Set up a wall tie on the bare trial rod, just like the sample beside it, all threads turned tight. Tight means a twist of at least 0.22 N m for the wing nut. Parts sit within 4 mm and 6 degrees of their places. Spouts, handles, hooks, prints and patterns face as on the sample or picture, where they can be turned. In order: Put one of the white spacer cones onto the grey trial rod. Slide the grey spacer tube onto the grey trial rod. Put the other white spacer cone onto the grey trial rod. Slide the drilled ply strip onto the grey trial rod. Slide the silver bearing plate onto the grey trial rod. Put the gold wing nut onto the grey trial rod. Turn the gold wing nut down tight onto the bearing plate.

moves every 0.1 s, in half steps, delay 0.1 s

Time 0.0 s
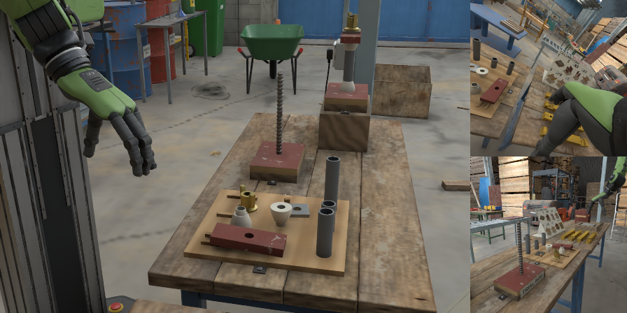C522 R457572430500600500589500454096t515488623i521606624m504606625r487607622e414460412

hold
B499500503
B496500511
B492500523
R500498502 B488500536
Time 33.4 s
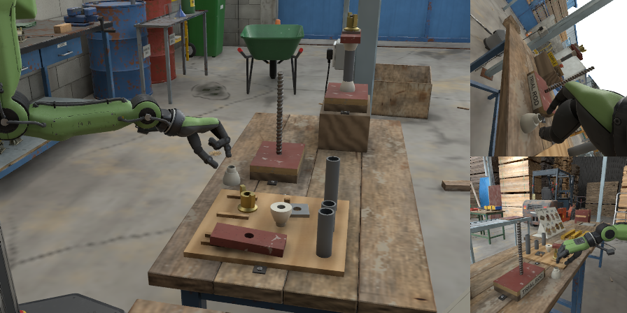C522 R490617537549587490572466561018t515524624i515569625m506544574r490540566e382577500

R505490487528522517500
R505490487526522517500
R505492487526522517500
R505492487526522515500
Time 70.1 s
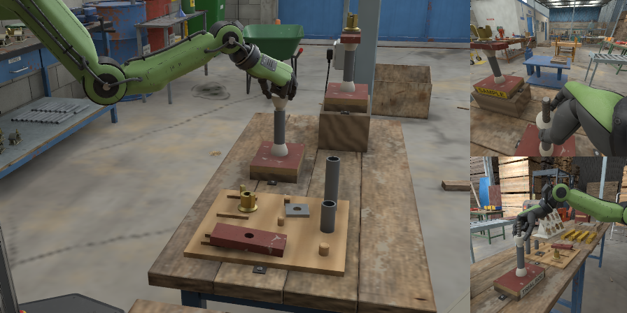C522 R527585561513585551597500474023t515521624i514573625m506545563r490544555e430564518

hold
hold
hold
R502510502t501524493i504476493
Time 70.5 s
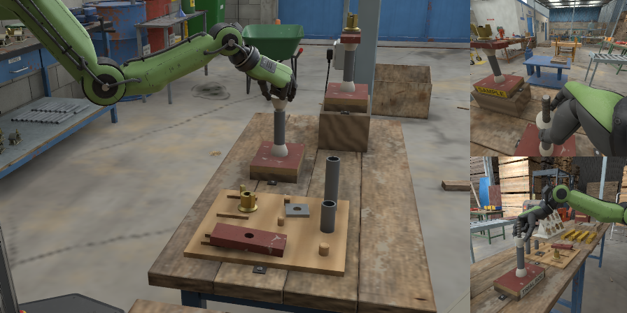C522 R527585561514585551597500474023t515521624i514573625m506545563r490544555e429564517

R502518502t501526492i504474492
R500522502t501527492i504473492
R498522500
R500518500
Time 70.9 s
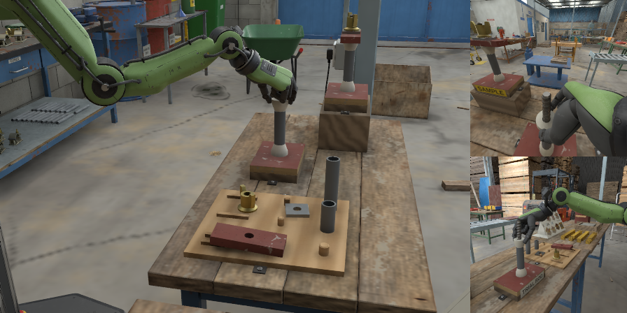C522 R527588561514585551597499474023t514521624i515573625m506545563r490544555e429564517

hold
R500508500500500502500
R500502500
R500500500
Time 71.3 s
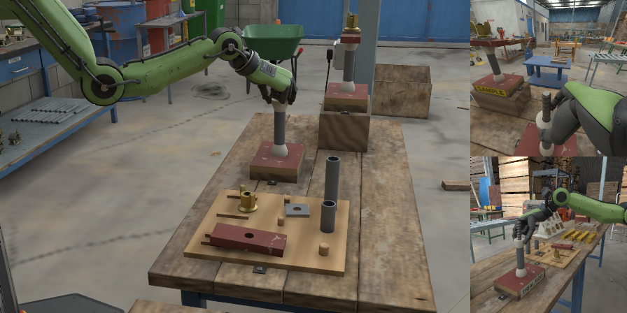C522 R527588561514585551597500474023t514521624i515573625m506545563r490544555e429564517

hold
R500502500
hold
Rt502520495i503480495
R502500500t501507499i501493499
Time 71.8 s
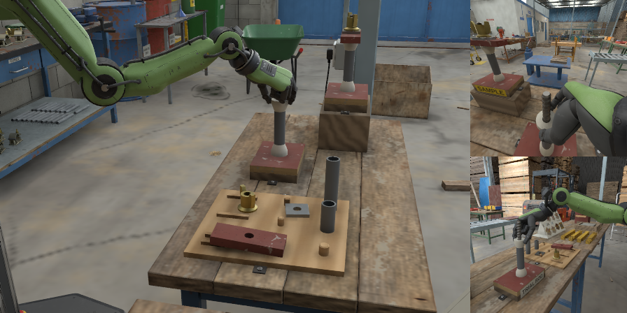C522 R527587561514585551597500474023t514521624i515573625m506545563r490544555e429564517

Rt500499500i500501500
Rt500498500i499502500
R500498498t500499500i499500500
R494494485500504500500t500499500i500501500
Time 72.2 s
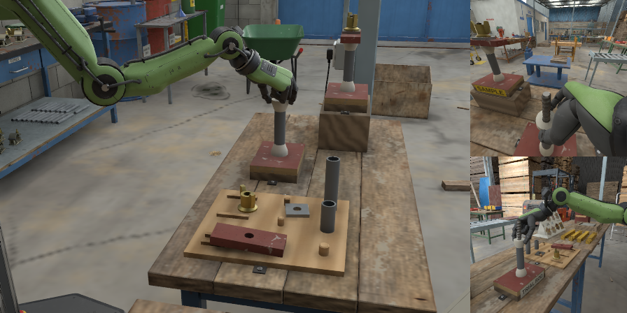C522 R527587561514585551597500474026t514519624i515575626m506545563r490544555e429564517

R490490465500508500500t500495500i500504500m500500501
R483486442500512500500t500486500i500514500m500499505r500498505
R479488426500518502500t501479500i500521500m500500506r500497506
R479502410499522506500t501479500i500518500m500500506r500499506
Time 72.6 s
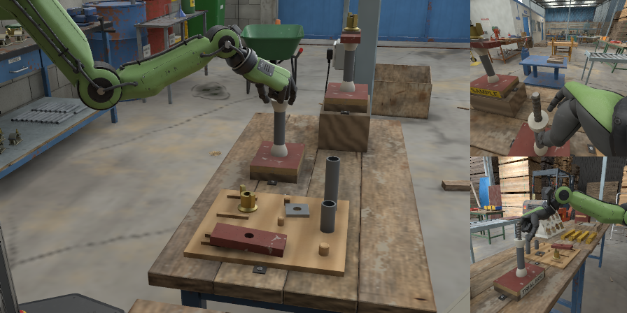C522 R525585553517585550595500468039t514510624i515584626m506544566r490542558e426567510

R480518402497526512500i500512500m500500506r500499505
R482530397496528515500m500499505r500499505
R482534397496530515500
R482536395495530513500m500500502
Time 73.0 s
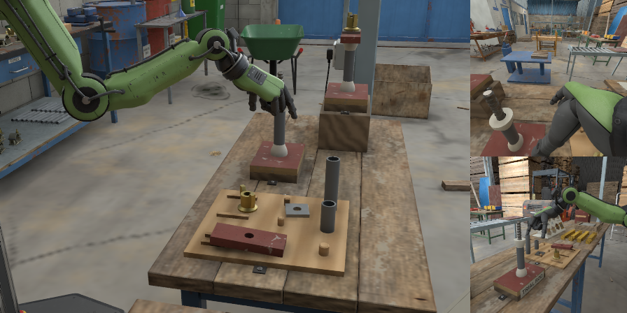C522 R521588536519587546588506453064t515493624i515600625m506544572r490541564e424568501

R482534395495530511500
R484534395495530509500
R482534395495530509500
R482536395493530507500
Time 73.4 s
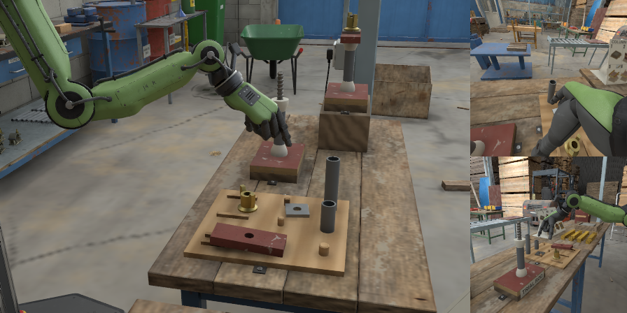C522 R517597512521590538574511433064t515493624i515600625m506544574r490540566e419568484

R482534395493528507500
R482534395493528505500
R482534395495530505500
R482534395494530503500
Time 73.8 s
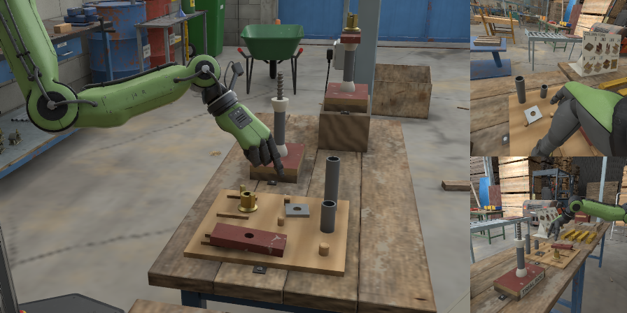C522 R514603493524592531560511421064t515493624i515600625m506544574r490540566e417566474

R482532397494530503500
R483532405494526501500
R485526419496524500500
R487520439496518500500
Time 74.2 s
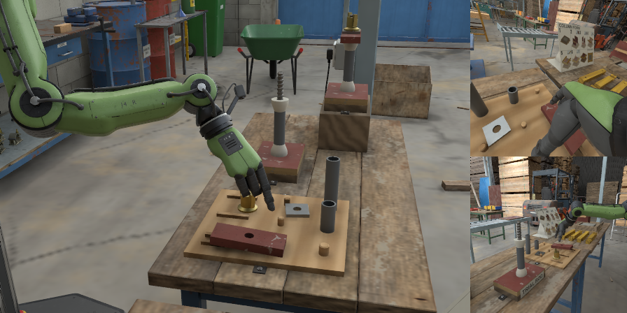C522 R510611470528593521541508409064t515493624i515600625m506544574r490540566e414562463

R493512457498512500500
R495506476498506500500
hold
hold
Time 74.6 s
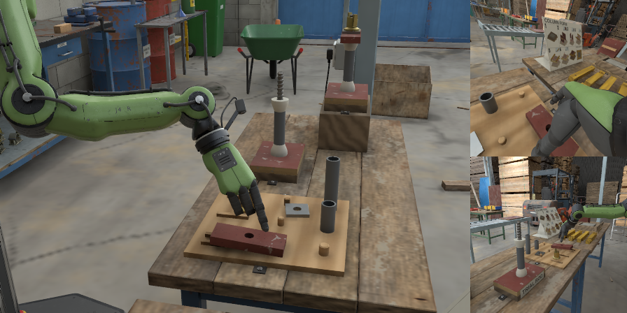C522 R509613463530594518534507406064t515493624i515600625m506544574r490540566e413561461

hold
R496518496500496500500
R493536493500492500500
R489550491500488500500
R489550491500488500500
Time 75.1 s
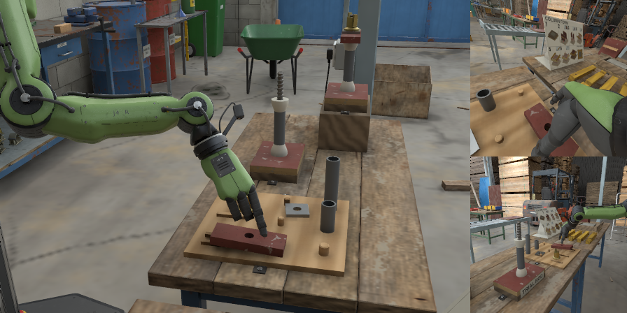C522 R508617462529594518536507407064t515493624i515600625m506544574r490540566e412562461

R489544493500490500500
R491532495500492500500
R496516496
R498506498
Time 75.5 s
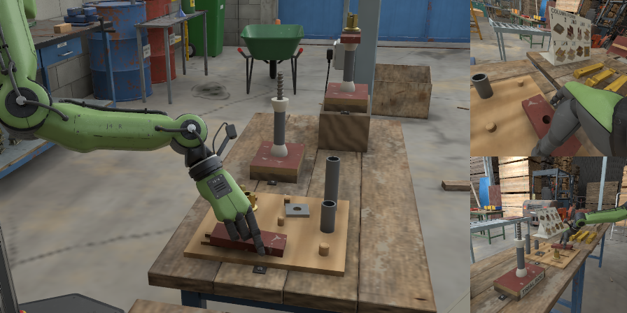C522 R506626460528594521543507410064t515493624i515600625m506544574r490540566e410563461

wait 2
Rt500506500i500496500
hold
Ri500496500
Rt500505500i500496500
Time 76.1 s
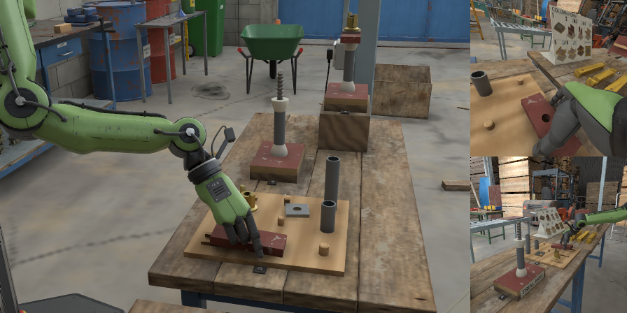C522 R506626460528594521543507410055t515499624i515595626m506544574r490540566e410563461

Rt500505500i500496500
Rt500505500i500496500
Rt500505500i500496500
Rt500505500i500496500
Rt500505500i500496500
Rt500505500i500496500
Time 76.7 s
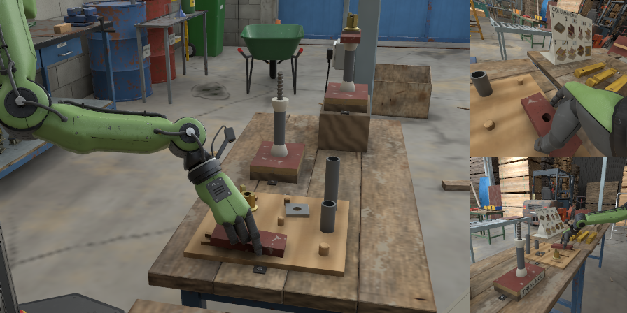C522 R506626460528594521543507410047t515505624i515590626m506544574r490540566e410563461

hold
Rt500513500i501487500m500500498r500500498
Rt501522498i502478498m500500497r500500497
Rt501524497i502476497m500500497
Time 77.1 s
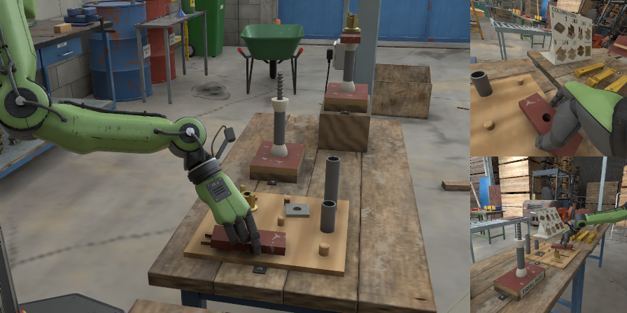C522 R506626460528594521543507410036t515512625i515583626m506544573r490540565e410563461

R500490500500502500500t502527495i502475495m500500497r500500497
R500470502500508500500i502474495m500500497r500500497
R501448510500512500500t503527494m500500497
R505432526500510500500m500500497r500500497
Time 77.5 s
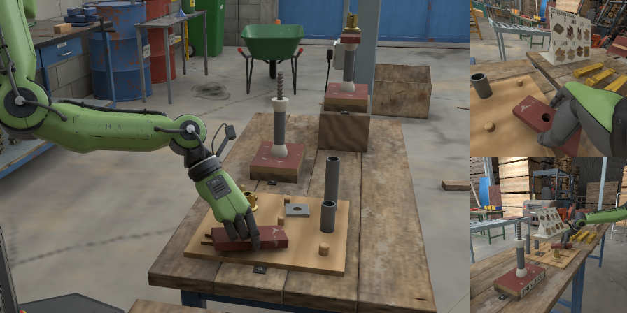C522 R506624460528594520541507409032t515515625i516580626m506544570r490540562e410563460

R510424549500500500500t503526494m500500497
R517426575500486500500i502473494m500500497r500501497
R519430590500476500500
R521432594500472500500m500500497r500501498
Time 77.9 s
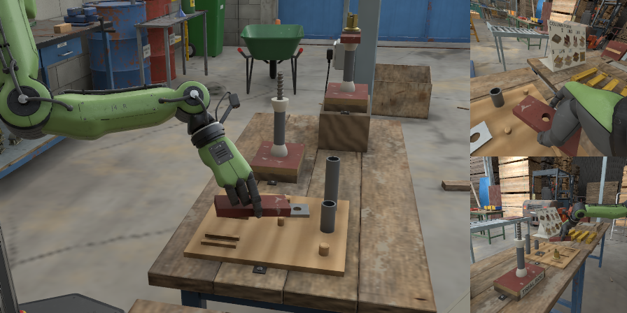C522 R508610469528594520541507409032t515516624i515581626m506544566r490540558e412562461

R521432594500472500500
R521432594500470500500
R521432596500470500500m500501499r500502499
R521432596500470500500
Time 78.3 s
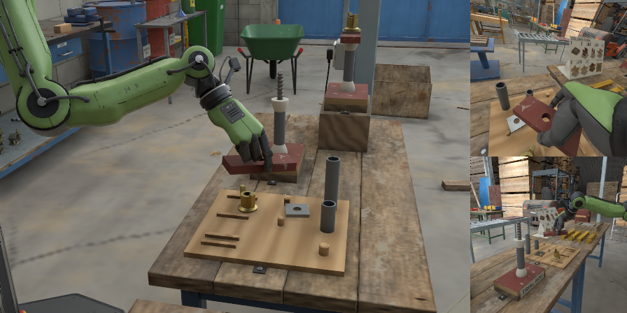C522 R512594490523594525561507421032t515515624i515580625m506544563r490541556e419565473

R521432596502468500500
R521432596500468500500
R521432596500468500500
R521432596500468500500
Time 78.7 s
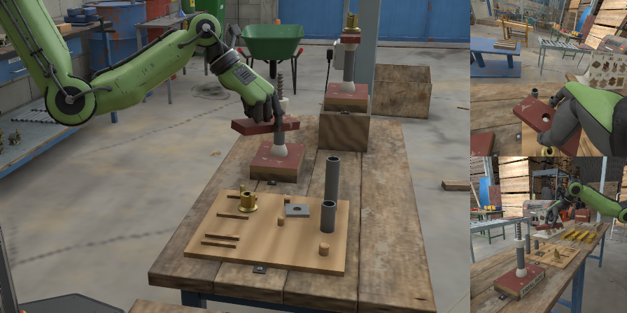C522 R516582507518594530575507434032t515515624i515580625m506545563r490543556e425565483

R521434596500468500500
R521434596500466500500
R521440598500466500500
R521450598502466500500
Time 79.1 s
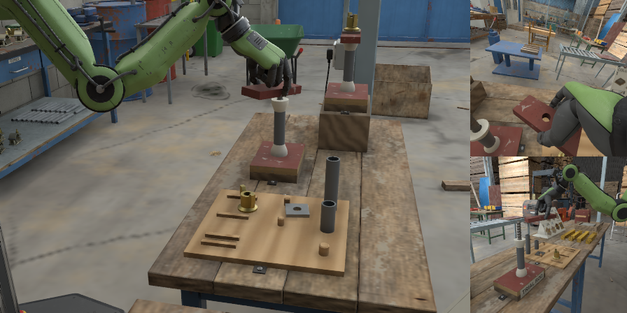C522 R520568526510594533588507453032t515515624i515580625m506545563r490543556e435562499

R521468596502468500500
R521480596502470500500
R519492592500470500500
R518496588500472500500
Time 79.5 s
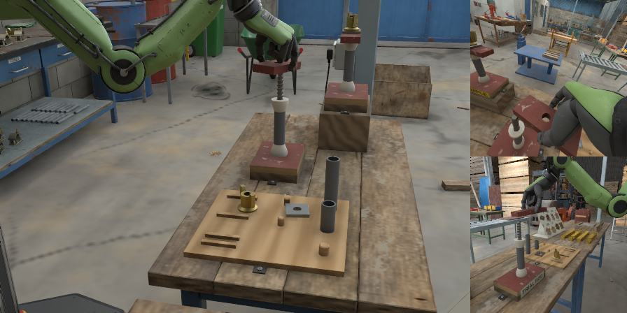C522 R524561546502594535596507474032t515515624i515580625m506545563r490543556e442555514

R515506573500480500500
R510516547502488500500
R505520524
R501510508502498498500
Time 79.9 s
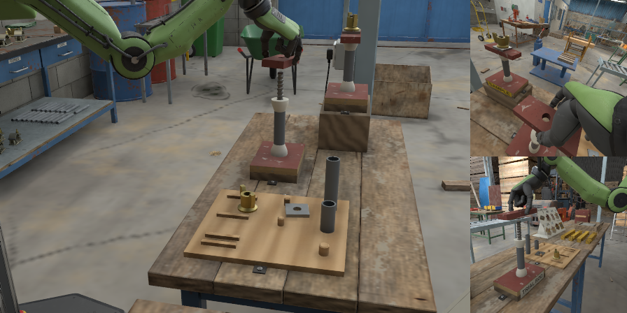C522 R527562561496594534599508489032t515515624i515580625m506545563r490543556e444551523

hold
hold
hold
R498502498504504498500
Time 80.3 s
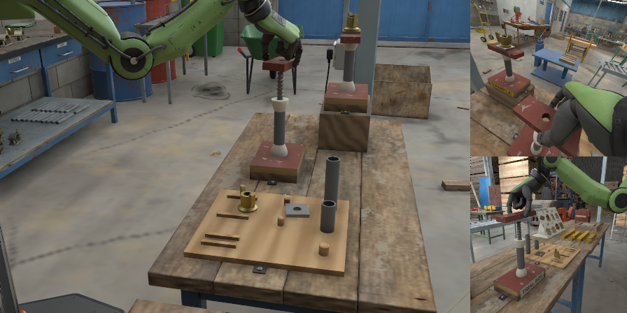C522 R527563562497594535599507490032t515515624i515580625m506545563r490543556e444551523

R496502496509508493500
R493502495511510491500
R493502495509508491500
R496502496505506495500
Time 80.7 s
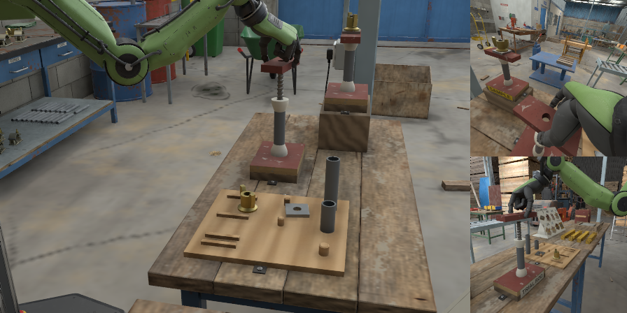C522 R527564561503592540599503485032t515515624i515580625m506545563r490543556e441554522

hold
hold
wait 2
R500504500
R500510500
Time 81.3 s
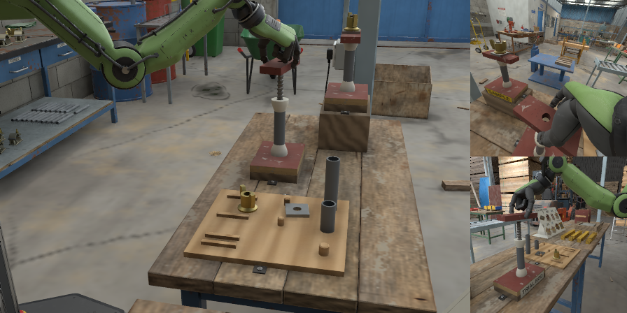C522 R527564561505591542599502484032t515515624i515580625m506545563r490543556e439556521

R500514500
R500512500
R500512500
R500510500
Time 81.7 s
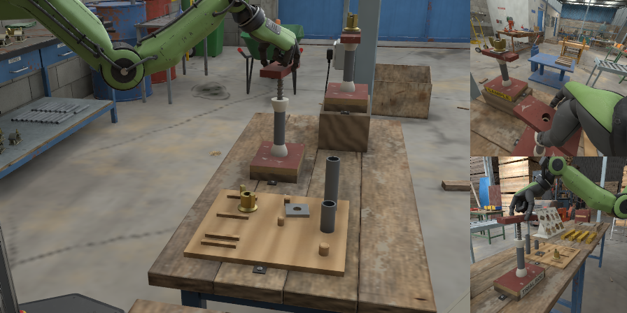C522 R527567561505591542599502484032t515515624i515580625m506545563r490543556e438557521

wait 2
R498500500
hold
R500502502
R500516502
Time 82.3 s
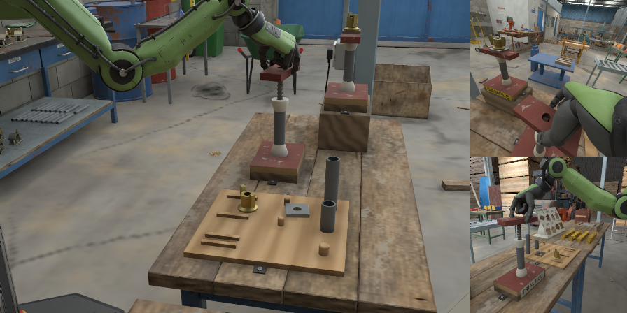C522 R527568561505591542599502484032t515515624i515580625m506545563r490543556e438557521

R500534502
R500552500
R500558500
R500550500
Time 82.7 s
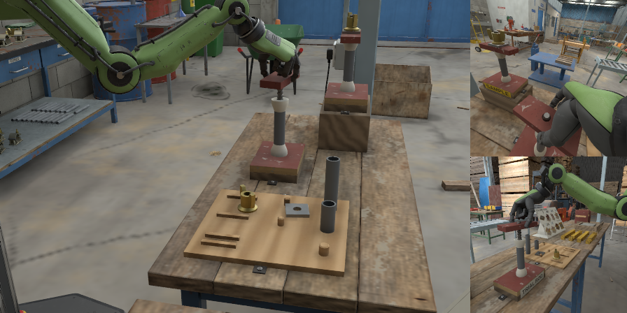C522 R527574561505591542599502484032t515515624i515580625m506545563r490543556e436559520

R498536500
R500524500
R500518500
R500510500
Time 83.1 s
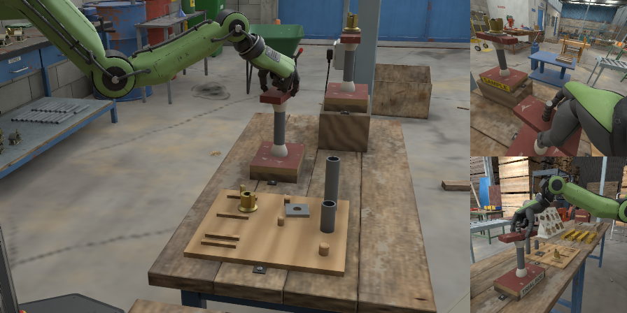C522 R527582561505591542599502484032t515515624i515580625m506545563r490543556e434560519

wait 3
Rt501520497i502480497
Rt500507499i500493499
Rt500499500i500501500
Rt500498500i500502500
Rt500497500i500503500
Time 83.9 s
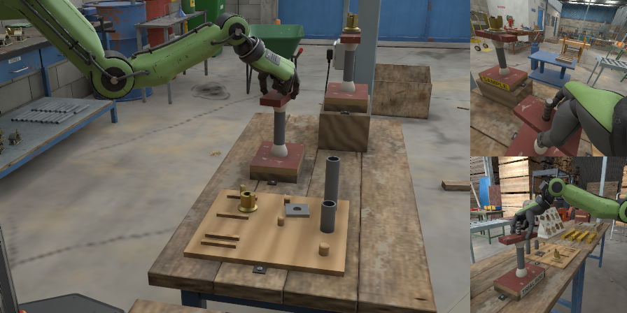C522 R527584561505591542599502484035t515514624i514582625m506545563r490543556e434561519

Rt500496500i500504500
Rt500492500i500507500m500499505r500498504
Ri500504500m500499506r500499505
Rt500496500m500500506r500499505
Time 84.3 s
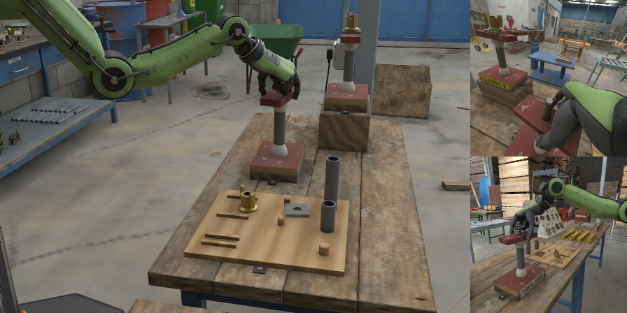C522 R527584561505591542599502484043t515508624i514588625m506544565r490542558e434561519

Rm500500506r500499506
Rm500500505
Rm500499504r500499504
hold
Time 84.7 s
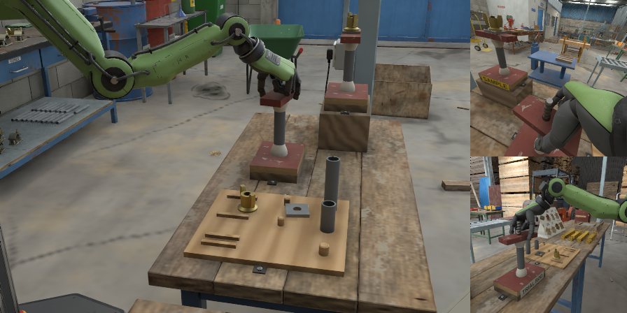C522 R527584561505591542599502484046t515505624i514588625m506543573r490541565e434561519

Rm500500501
R500500498t500499500m500500501
R492500487500504500500
R487498471500506500500
R485498461500508500500
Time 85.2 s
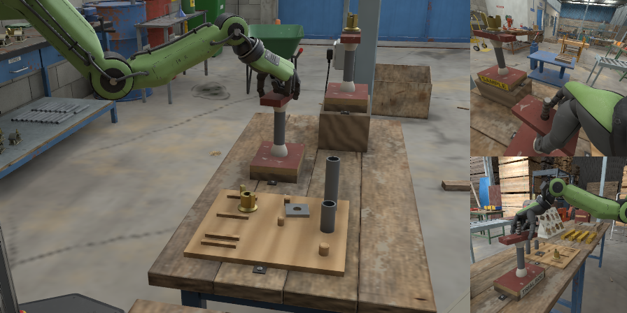C522 R526584559506591542598502482046t515505624i514588625m506543574r490541565e433561519

R491498457500510500500
R501502456500512500500
R513500458500512500500t500499500i500502500
R520500465500512500500
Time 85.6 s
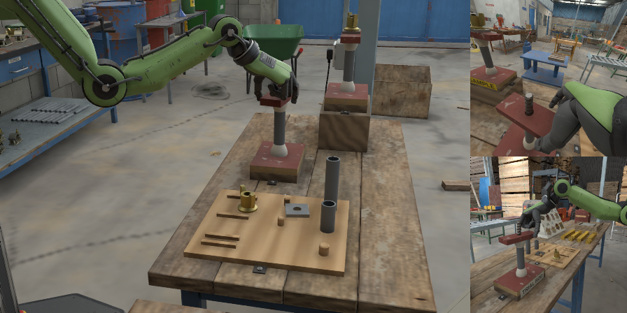C522 R525583551509591541597502475046t515505624i514588625m506543574r490541565e431564513

R521500471500510500500
R518500480500506500500
R516498486500504500500
R511498493
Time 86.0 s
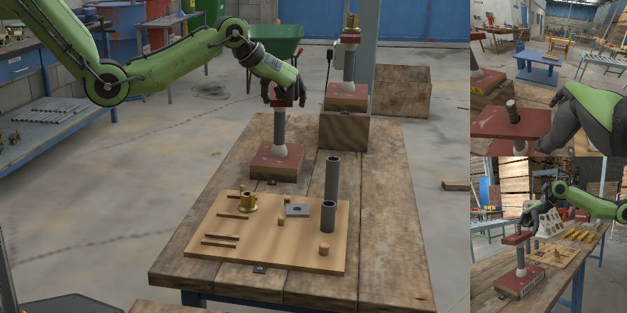C522 R530583545512591540595502469048t515504624i514590625m506543574r490541565e434562510

R504498496500502500500
R498486496
R497472492500502500500
R501466492500502500500
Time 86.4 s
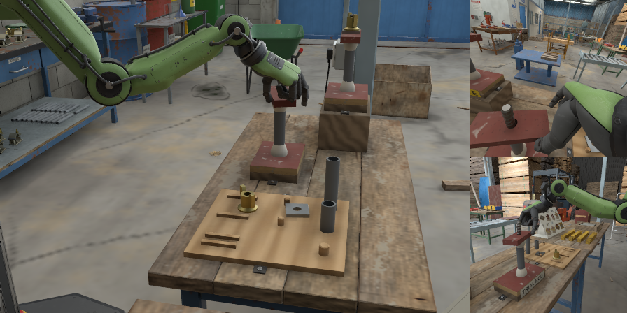C522 R530581544512591540595502467048t515504624i514590625m506543574r490541565e434562509

R503470490500504500500
R503480494
hold
hold
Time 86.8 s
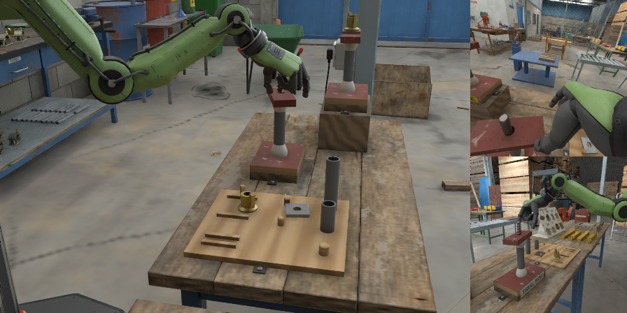C522 R530576543513591540594502466048t515504624i514590625m506543574r490541565e436561509

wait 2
Rt500498500i500502500
Rt500493500i500507500
Rt500488499i501512499
Rt500486499i501513499
hold
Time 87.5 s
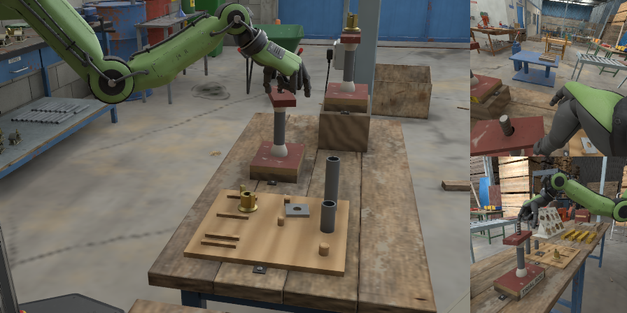C522 R530576543513591540594502466058t515498624i515597625m506543574r490541565e436561509

hold
hold
hold
hold
R500508484496500500500t500509501i499495501
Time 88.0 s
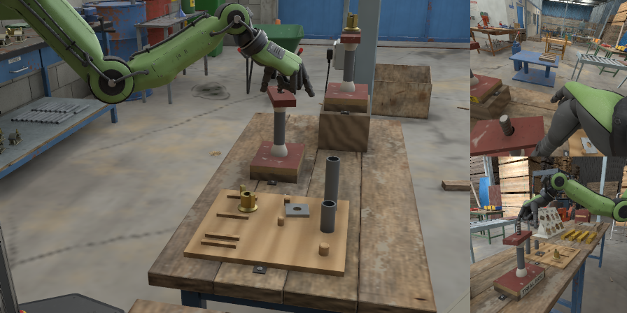C522 R530576543513591540594502466071t515488623i515604624m506543574r490541565e436561509

R500520468492502503500t500516501i499488501
R502534445488504503500t500515499i500488501
R502542429484504504500t500512494
R502550415482504504500t500506493i500492490
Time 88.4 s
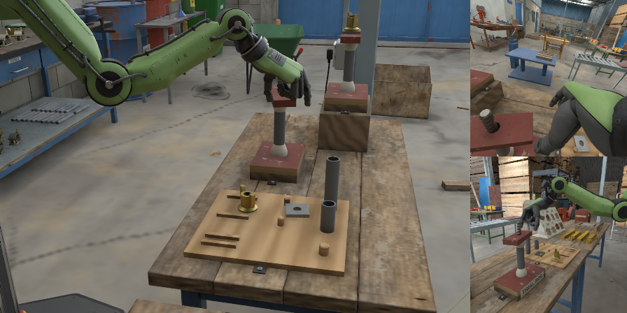C522 R531581535512593534593501464049t515504624i515591626m506543574r490541565e436561505

R504552409481504506500t500503494i500497496
R503554407481506506500t500502496i500496492
R503556405481506506500t500506498i500497501m500500499
R503556405483504506500t500501499i500498496m500501500
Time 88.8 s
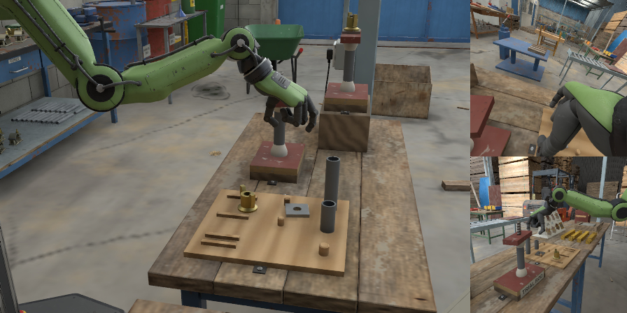C522 R531592516509597522592500461040t515509616i515585619m506543574r490541565e435562495

R505554405483504506500t499499500
R504550413485504508500t500497500m500500501
R503542423487504506500
R501530443491504505500
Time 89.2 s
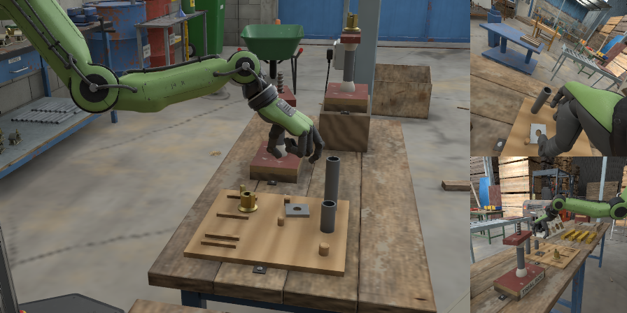C522 R532604496504600509591500458040t515509616i515584616m506544575r490541565e435560486

R499522460
R500510480
R501504492498500500500
R500498498
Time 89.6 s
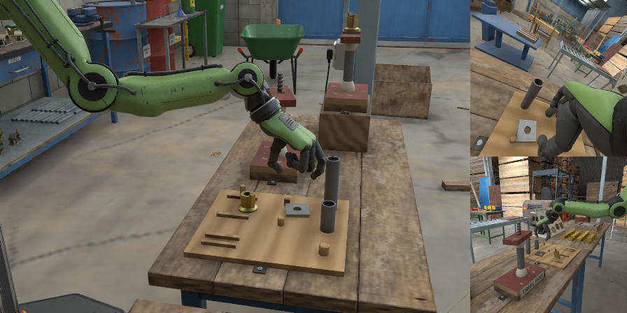C522 R532607491503600506590500457040t515509616i515584616m506544575r490541565e435560484

hold
hold
R500516502500498500500
R503532506500494500500
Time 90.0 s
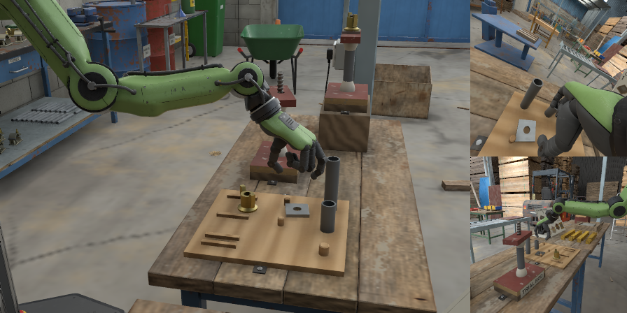C522 R532607491503600506590500457040t515509616i515584616m506544575r490541565e435559484

R503550510500492500500
R503556512500490500500
R501562512500490500500
R503558512500490498500
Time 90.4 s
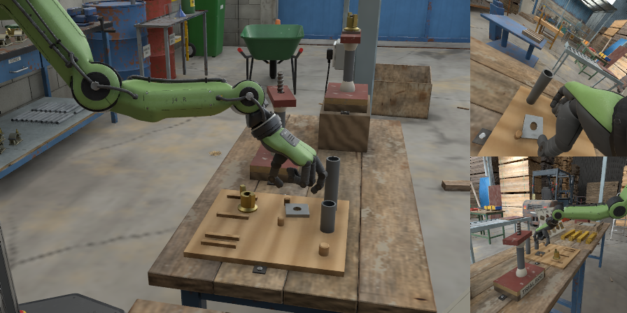C522 R532618492502600506593501463040t515509616i515584616m506544575r490541565e436560486

R503550508500492498500
R501540508500494500500
R501530506500496500500
R501524506500496500500
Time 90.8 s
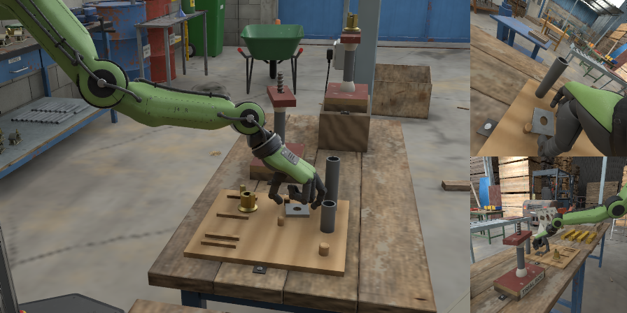C522 R533628494502600507595500468040t515509616i515584616m506544575r490541565e438559491

hold
hold
R500500500
hold
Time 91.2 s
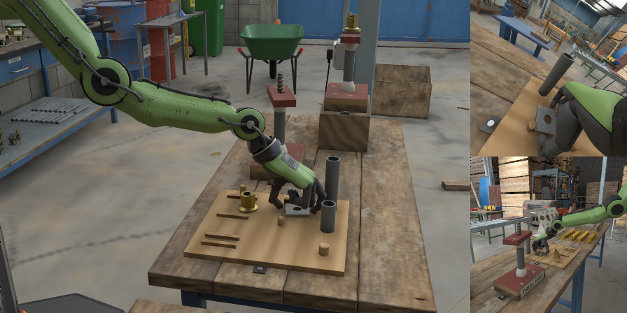C522 R533630495502600507595500469040t515509616i515584616m506544575r490541565e439558491

hold
R502504500t500503496i500496494
R502510500t500505493i500495493
R500514500t501505493i501496493
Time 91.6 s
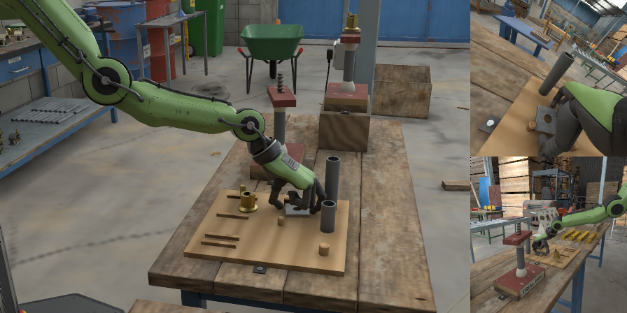C522 R533631495502600507595500469037t515511614i515581613m506544575r490541565e439558491

R500514500500500500500t501504494i501496496
R500514500t501504497i500501500
R500514500500500500500t500502501i501497499m500500499
R500512500t500506501i501492498m500500497r500500498
